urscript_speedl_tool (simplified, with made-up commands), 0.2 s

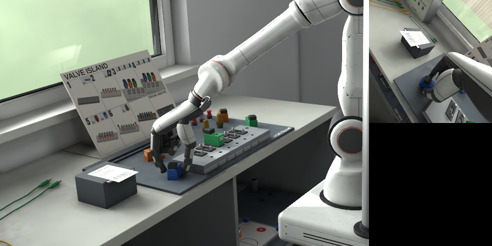R -77 615 1609, -1 100 0, -98 -1 22, 22, tips 21 36 177, 21 98 179, 9 61 105, -14 57 94, -31 55 84. Base. Camera 656, -2 29 96, 100 8 0

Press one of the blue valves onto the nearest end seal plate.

speedl(in_tool([-0.003, -0.002, 0.001, 0.00, 0.00, 0.00]), a=5)
rq_move(213)
set_thumb([0.000, 0.000, 0.000])
set_index([0.000, 0.000, 0.000])
set_middle([0.000, 0.000, 0.000])
set_ring([0.000, 0.000, 0.000])
set_little([0.000, 0.000, 0.000])
set_base([0.000, 0.000, 0.00])
